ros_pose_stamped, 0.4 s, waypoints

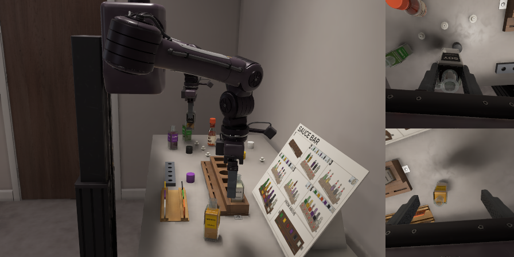R 310 -371 1057, 0 0 -100, -19 -98 0, 110. L 258 387 1055, 0 0 -100, -16 -99 0, 39. Base. Camera 137 -1172 1432, 8 96 -27, 100 -8 3
right_pose: {position: {x: 0.3099, y: -0.3709, z: 1.0572}, orientation: {x: -0.995, y: 0.097, z: 0.000, w: 0.001}}
right_gripper: {position: 0.1100}
left_pose: {position: {x: 0.2580, y: 0.3874, z: 1.0546}, orientation: {x: -0.997, y: 0.080, z: -0.001, w: 0.002}}
left_gripper: {position: 0.0393}
base: {forward: 0.0000, left: 0.0000, turn_left: 0.000}

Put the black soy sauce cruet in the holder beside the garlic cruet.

right_pose: {position: {x: 0.3101, y: -0.3709, z: 1.0567}, orientation: {x: -0.995, y: 0.096, z: 0.001, w: 0.001}}
left_pose: {position: {x: 0.3092, y: 0.2479, z: 1.0452}, orientation: {x: -0.998, y: 0.058, z: -0.001, w: 0.001}}
left_gripper: {position: 0.0293}
base: {forward: 0.0002, left: 0.0001, turn_left: 0.000}
